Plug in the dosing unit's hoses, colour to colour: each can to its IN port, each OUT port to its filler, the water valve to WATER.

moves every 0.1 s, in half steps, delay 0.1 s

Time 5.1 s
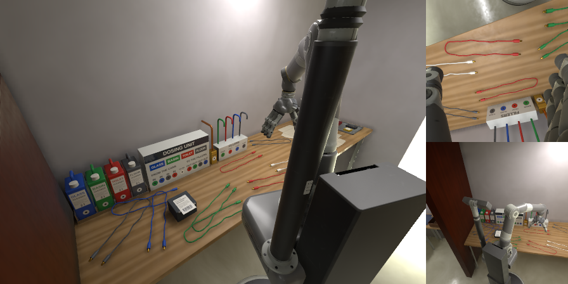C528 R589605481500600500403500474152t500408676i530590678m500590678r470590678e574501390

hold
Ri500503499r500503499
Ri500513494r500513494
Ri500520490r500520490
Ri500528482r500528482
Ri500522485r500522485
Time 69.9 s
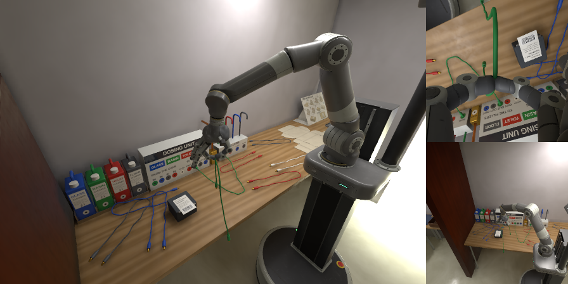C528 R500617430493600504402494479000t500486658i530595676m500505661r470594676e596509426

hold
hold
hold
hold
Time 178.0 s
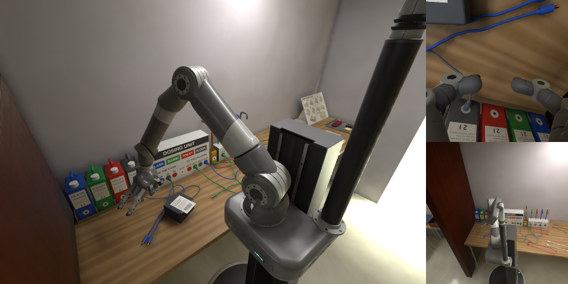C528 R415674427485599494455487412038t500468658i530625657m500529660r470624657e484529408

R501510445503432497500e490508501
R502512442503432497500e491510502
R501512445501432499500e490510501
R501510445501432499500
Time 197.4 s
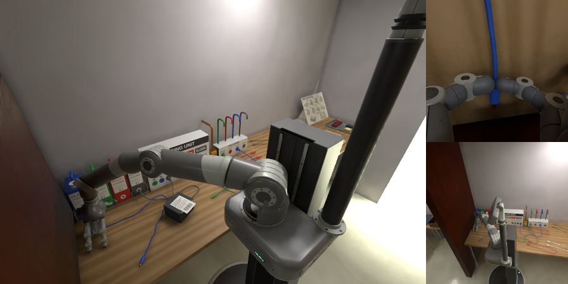C528 R356706407495599491541494409001t500484657i530608669m500509659r470608670e448595395

Rt500510495m500485491r500504497
R499498501i500497502r500509494
R499478501t500510494i500497501m500483490r500510493
R500454500t500511494i500498501m500482489
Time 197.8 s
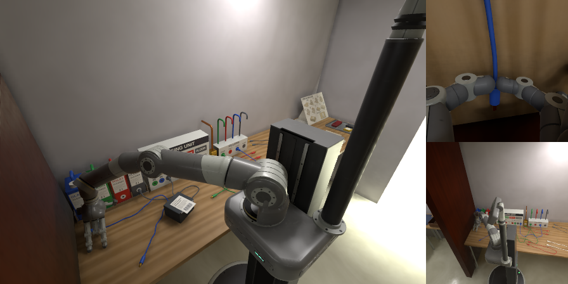C528 R356705407495599490541493409000t500485658i530607671m500509660r470605672e448595395

R506430503499504501500i500498501r500504497
R514422509496510498500t500510495i500494503m500485491r500502499
R534442523489522497500
R555468537483536496500t500511494i500494503m500482489r500502499
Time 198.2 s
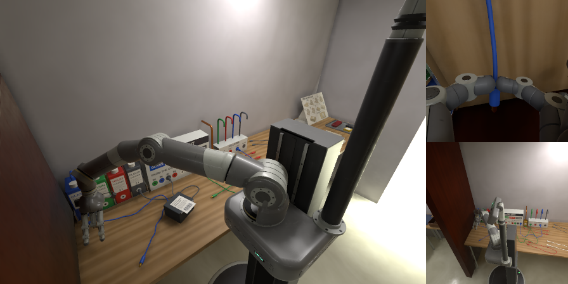C528 R357694408494599490539493408000t500485658i530604672m500508660r470607671e450582397

R564486547480542496500t500513492i500495502m500480486
R566494546478544496500t500511494i500496502m500482489r500499501
R564498544479546497500t500513492m500480486
R560498543479546500500t500514491m500477484
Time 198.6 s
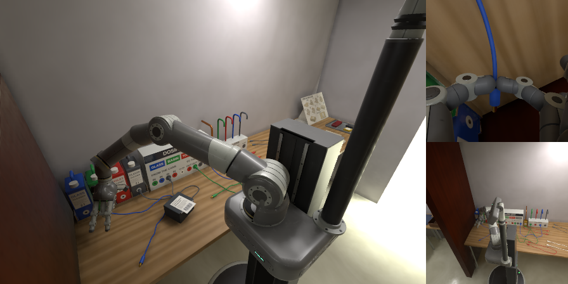C528 R371687417492597478508479403000t500486658i530596676m500509661r470608670e458569410

R544496531479544503500t500515490m500476483
R522496515480544505500t500516490i500501499m500475482r500501499
R495498494481544506500
R476498479483544508500t500517489m500474481
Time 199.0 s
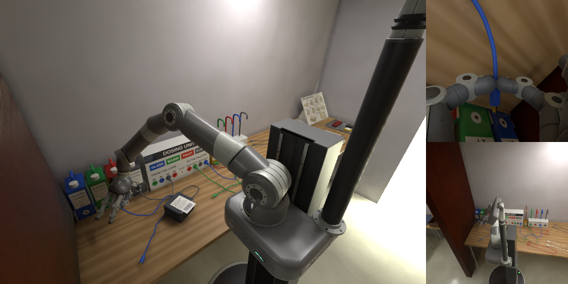C528 R380687423480593468475463411000t500486658i530595676m500509661r470607671e468562421

R465496473481544509500m500473480r500497502
R461496468482544510500
R459498470485544513500
R457500474486542515500
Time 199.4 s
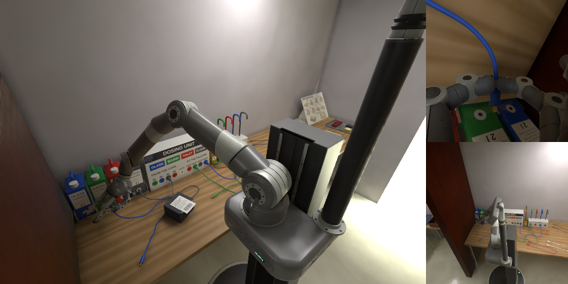C528 R372686418462586465449450430000t500486658i530596675m500509661r470606671e471561424

R456510496491532511500t500518488i500499501m500472479
R454518520494520508500
R460522530497510506500
R473518533500504503500
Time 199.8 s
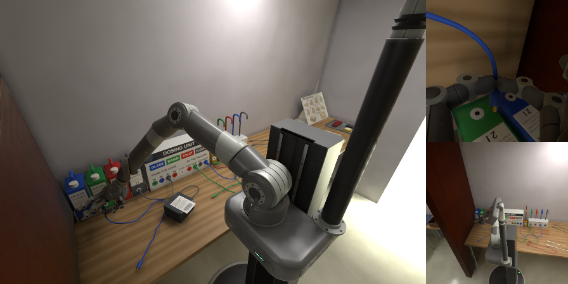C528 R364687416449580470438441448000t500486658i530596676m500509661r470605672e471566426

R485510519
Rt500516489i500499500m500473481
Rt500515490m500476483
Rt500512493i500496502m500481488r500498501
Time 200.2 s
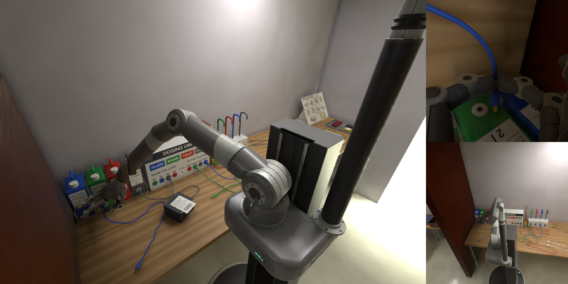C528 R358691421447579471438440450000t500486658i530595676m500509661r470605672e469571426

Rt500510494i500496501m500483490r500499500
Ri500493502r500501499
Ri500483506r500492504
Ri500482505r500483508
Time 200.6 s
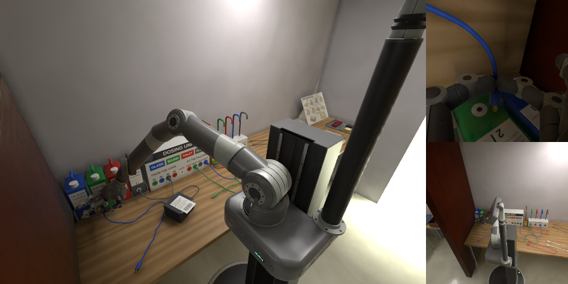C528 R358690421446579471438440450000t500486658i530590678m500509661r470603673e469571427

Ri500482505
Ri500482504r500483507
Ri500482503r500482506
Ri500482502r500482505
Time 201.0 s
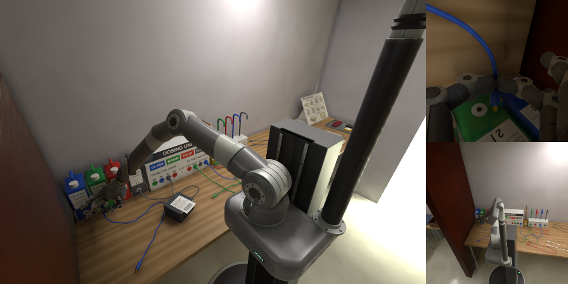C528 R358690421446579471438440450000t500486658i530569684m500509661r470587681e469571427

Ri500487501m500483489r500482504
Rt500507494i500491500m500483488r500486503
hold
hold
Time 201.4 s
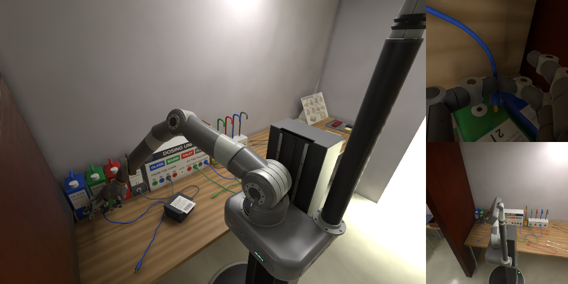C528 R358690421446579471438440450000t500490657i530551686m500508662r470566686e469571427

hold
Ri500500498r500507497
Ri500495499r500496499
Ri500495499r500494500
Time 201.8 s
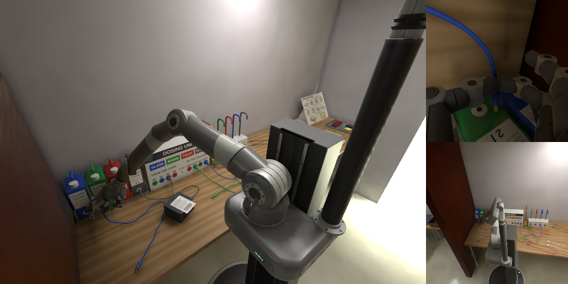C528 R358690421446579471438440450000t500490656i530549685m500508662r470562687e469571427

Ri500493498r500489500
Ri500494498r500491500
Ri500495498r500493499
Ri500495498r500493499
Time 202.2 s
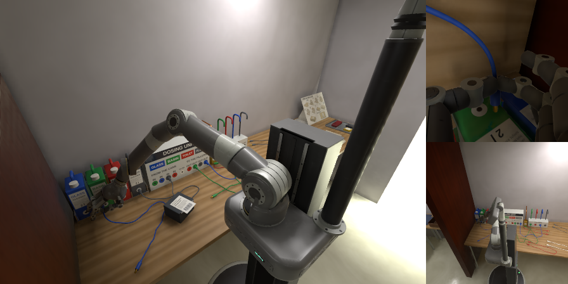C528 R358690421446579471438440450000t500490656i530541683m500508662r470554686e469571427

hold
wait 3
R499500499
R489504485
R479510471
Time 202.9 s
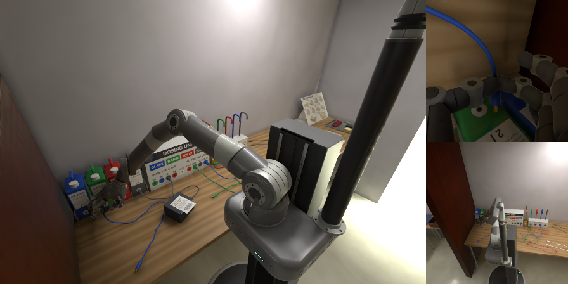C528 R358690421446579471438440450000t500490656i530537681m500508662r470548685e469571426

R472514460
R470516457
R470514457
R470514457
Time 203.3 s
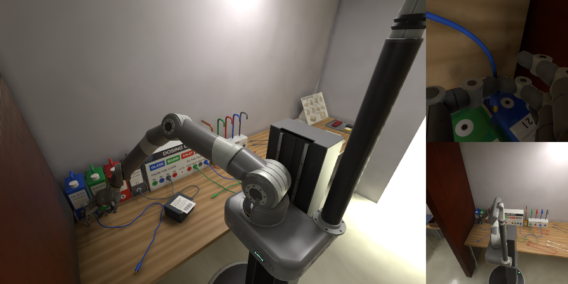C528 R352693413447579471438440450000t500490656i530537681m500508662r470548685e464575422

R468514470
R467510487
R473504506
R479500516
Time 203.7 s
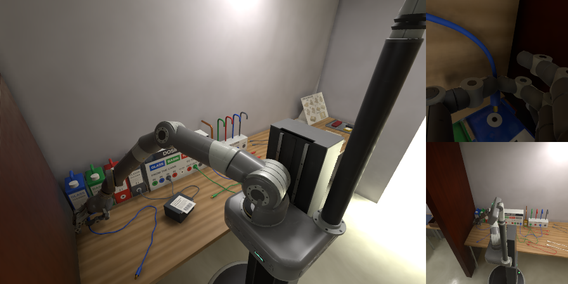C528 R345696407447579471438440450000t500490656i530537681m500508662r470548685e459580415

R489500515
hold
hold
hold
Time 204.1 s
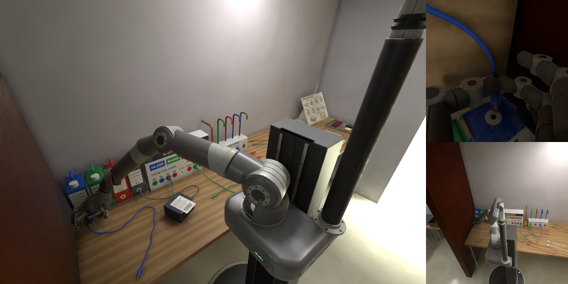C528 R342697409447579471438440450000t500490656i530537681m500508662r470548685e457583414

R495500510
R490502519
R489504518500498500500
R489504512
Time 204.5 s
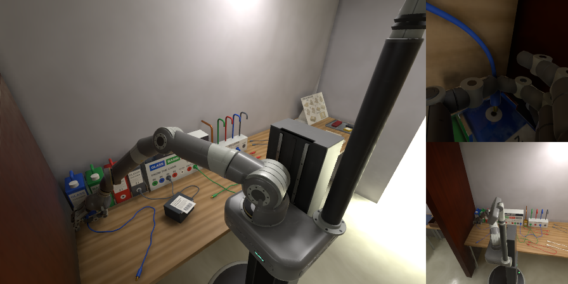C528 R342697411446579471438440450000t500490656i530537681m500508662r470548685e457585414

R488502511
R491502511
R495502507
hold
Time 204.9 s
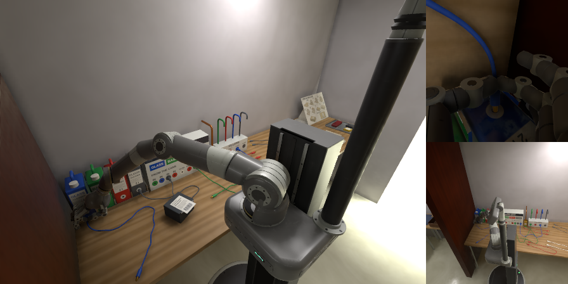C528 R339698414447579470438440449000t500490656i530537681m500508662r470548685e456589413

hold
R500492506503502503500
R500486508504502504500
R500480508506500503500
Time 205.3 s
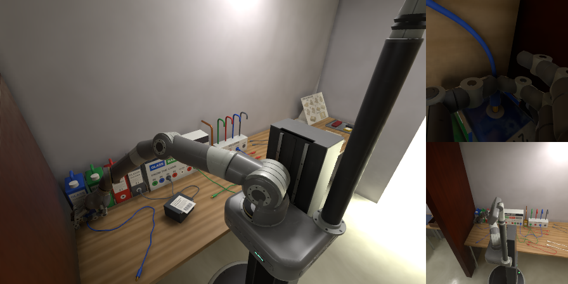C528 R339698414447579471438440449000t500490656i530537681m500508662r470548685e456589414

R498480513507500505500
R495482515507500505500
R493482519505500506500i500495497r500494498
R489486521504502504500
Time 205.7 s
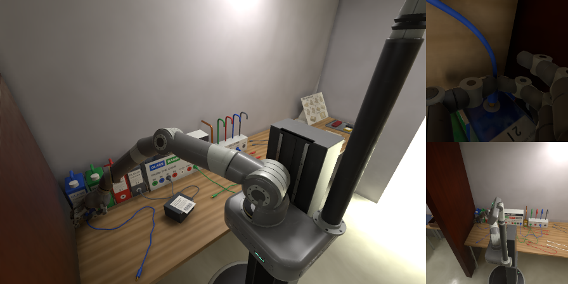C528 R339695414444579474440440447000t500488657i530537681m500507662r470548685e457585414

R485490525504502504500i500495498r500495498
R483492523i500498499r500495498
R483488526506500503500r500494498
R483488529t500506496r500494498
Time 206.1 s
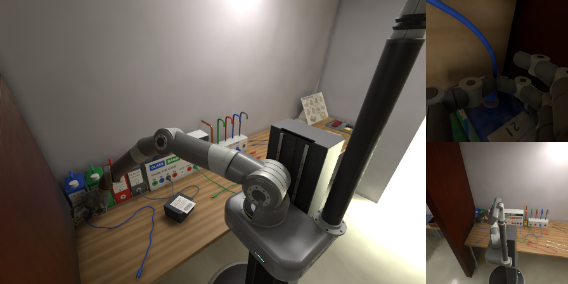C528 R338694415443578474441440447000t500488657i530531678m500507661r470541683e457585415

hold
R486488529
hold
hold
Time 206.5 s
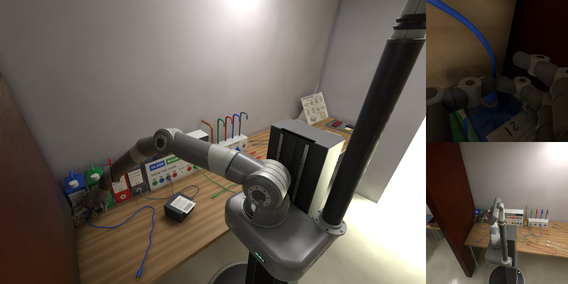C528 R338694415443579475441440446000t500487657i530531678m500506661r470536681e457586414

R486488532
R487486533
hold
R486486532r500495497
hold
Rt500504498r500495497
Rr500494497
R484486536r500493497
R484484542
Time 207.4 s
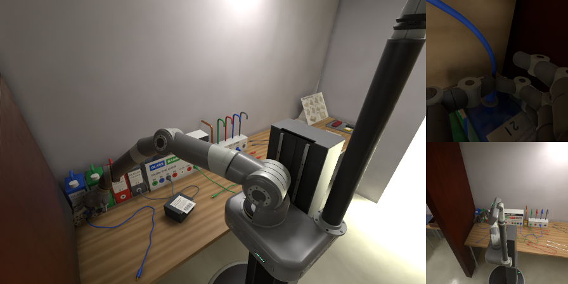C528 R338694416444579475441440446000t500486657i530531678m500506661r470532678e457586414

R484482542
R485484535
Rr500506503
R487486536
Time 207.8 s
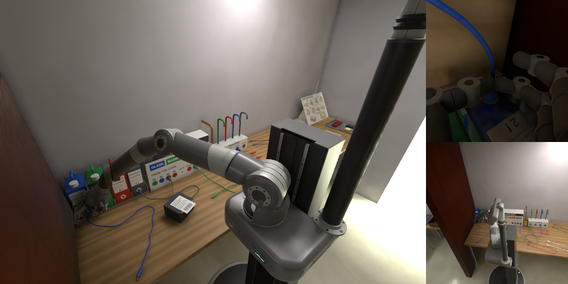C528 R338694417444579474441440446000t500485658i530531678m500505660r470527676e457586414

R487488536r500507503
R487492536r500510503
R485492535t500504498r500512503
R484492533r500514503
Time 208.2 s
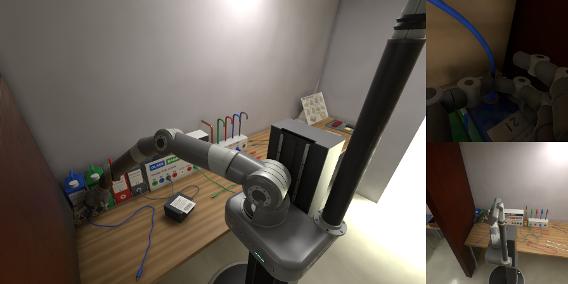C528 R338694417444578474441440446000t500486658i530531678m500506660r470528678e457586415

R483492532
R480490532
R480488532
R481486533
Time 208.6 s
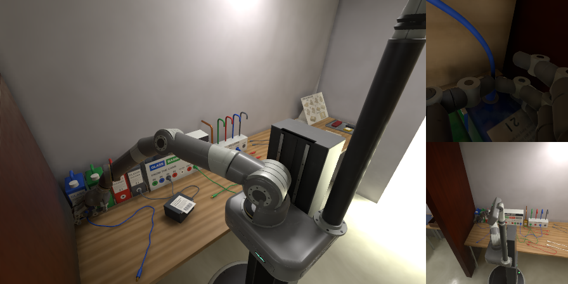C528 R338694417443578475441440446000t500485657i530531678m500505660r470533679e457586414

hold
R484484533
R485486535
R485490535
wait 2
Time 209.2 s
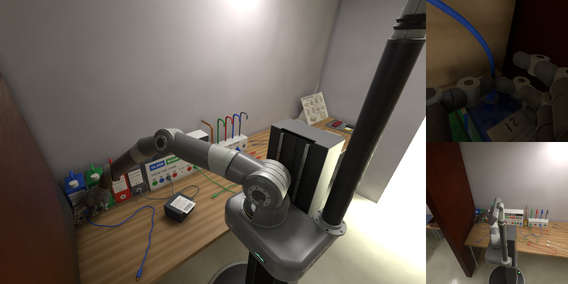C528 R338693417444579474441440446000t500485657i530531678m500505660r470534679e457586414

R489492523
R494494514
R500496503
R504496496r500494498
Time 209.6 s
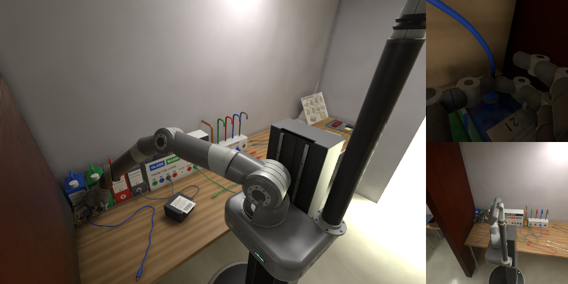C528 R338693417443578475441440446000t500485657i530531678m500505660r470535680e457585415

R504498496r500490497
R503500494t500504498r500486497
Rr500493498
Rr500501500
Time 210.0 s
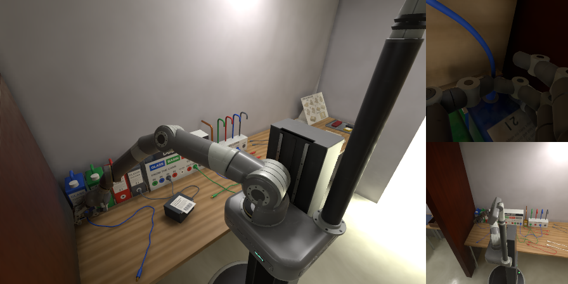C528 R339693416442578477441440445000t500485658i530531678m500503659r470529678e458583415

hold
Rr500504501
Rt500498504m500492499
Rt500490509m500509506
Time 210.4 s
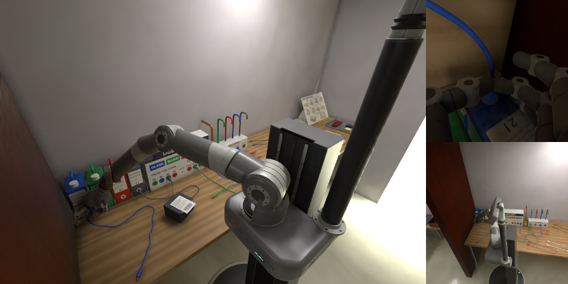C528 R339693416442578477441440445000t500485658i530531678m500503659r470529678e458582415

Rt500489509m500509506r500501500
Rt500489508m500511506
R500504503t500487508m500507505
Rt500488507m500505504
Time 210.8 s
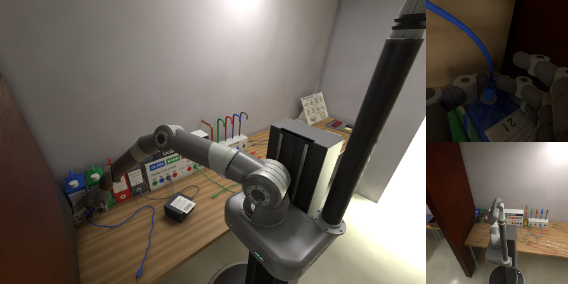C528 R339693415442578477441440445009t500477665i530531678m500509664r470530678e458582415

R501498501t500489507m500504504
Rt500490506m500504504
Rm500504504
Rm500504504
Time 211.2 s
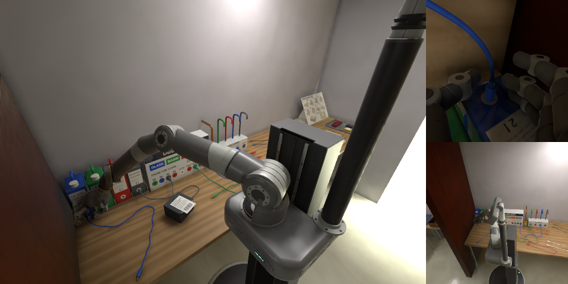C528 R339693416442578477442440445028t500464673i530531678m500516670r470530678e458583415

Rm500504504
Rm500504503
Rm500505503
Rm500505503
R508488503
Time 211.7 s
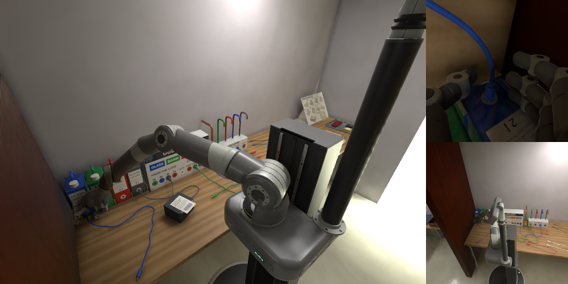C528 R339693416442578477441440445042t500459676i530531678m500524676r470530678e458583415

R521474505
R528466507
R531466504501500499500
R538466501503500492500
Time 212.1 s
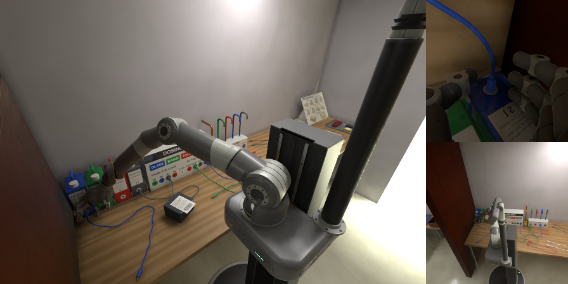C528 R342689417442578477442440445044t500459676i530531678m500527678r470530678e461576418

R551466494508500485500
R573464485514502474500
R593462478519504461500
R599458478522506459500
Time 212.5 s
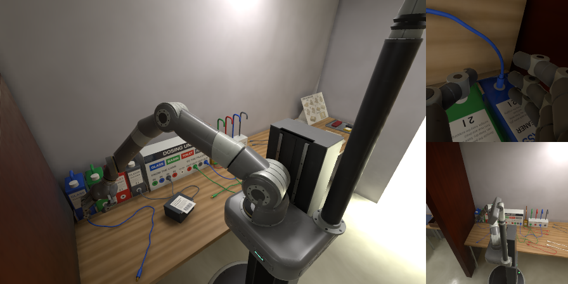C528 R357680415454587484433454442044t500459676i530530678m500527678r470530678e463559412

R593460481521506460500
R577468487516506464500
R554476492513506472500
R530488494507504483500
